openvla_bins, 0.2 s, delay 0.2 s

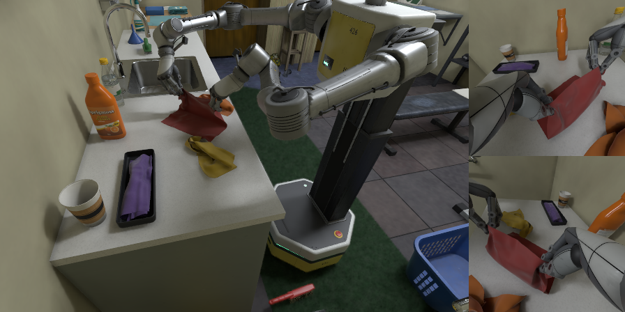R -233 -273 1025, 36 74 57, -32 67 -67, 0, tips 17 43 135, 26 52 135, 7 53 137, -11 51 131. L -71 -204 954, -24 47 85, 77 -45 46, 0, tips 18 -45 135, 27 -55 136, 6 -56 136, -11 -51 132. Base. Camera 1505, 3 -75 -66

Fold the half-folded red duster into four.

122 141 126 136 128 126 0 128 128 128 128 128 128 128 128 128 128 128 128 122 142 126 133 133 123 0 128 128 128 128 128 128 128 128 128 128 128 128 128 128 128
